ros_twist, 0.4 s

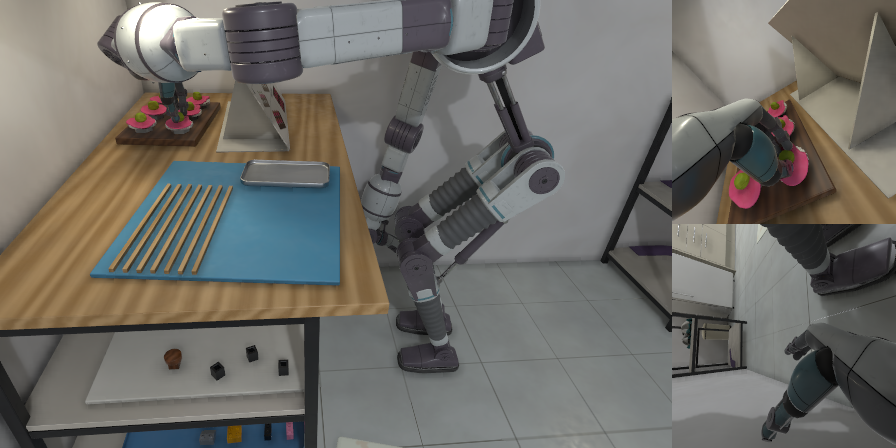R 6 -358 232, -80 -60 1, -47 62 -62, 119, tips 21 -14 152, 30 130 154, 6 130 155. L 802 79 895, -9 -13 -99, -9 99 -12, 15, tips 22 -40 153, 34 -76 154, 9 -75 154. Base. Camera 333 1229 1306, 2 -84 -54, -100 -5 3

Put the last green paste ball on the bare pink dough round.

right_twist: {linear: {x: 0.000, y: 0.000, z: 0.000}, angular: {x: 0.00, y: 0.00, z: 0.00}}
right_gripper: {position: 0.119}
right_thumb: {thumb_x: 0.000, thumb_y: 0.000, thumb_z: 0.000}
right_index: {index_x: 0.000, index_y: 0.000, index_z: 0.000}
right_middle: {middle_x: 0.000, middle_y: 0.000, middle_z: 0.000}
left_twist: {linear: {x: 0.000, y: -0.001, z: -0.010}, angular: {x: 0.00, y: 0.00, z: 0.00}}
left_gripper: {position: 0.023}
left_thumb: {thumb_x: 0.000, thumb_y: 0.014, thumb_z: 0.001}
left_index: {index_x: 0.000, index_y: -0.013, index_z: 0.000}
left_middle: {middle_x: 0.000, middle_y: -0.016, middle_z: 0.001}
cmd_vel: {linear: {x: 0.000, y: 0.000}, angular: {z: 0.000}}
